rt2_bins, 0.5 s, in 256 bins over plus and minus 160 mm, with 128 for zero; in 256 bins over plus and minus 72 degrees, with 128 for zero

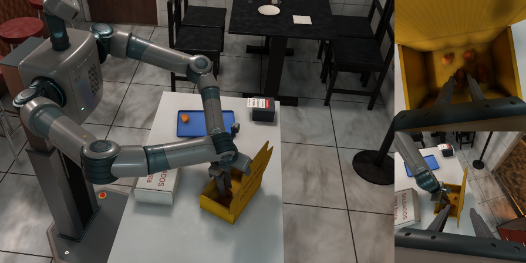R 770 -133 342, 14 51 -85, 96 -27 0, 60. L 701 16 28, 20 -5 -98, -28 -96 -1, 39. Base. Camera 910 -1072 1371, -22 70 -67, 95 30 0

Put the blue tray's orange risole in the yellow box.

0 128 128 128 128 128 128 135 99 167 202 128 128 128 177 128 128 128
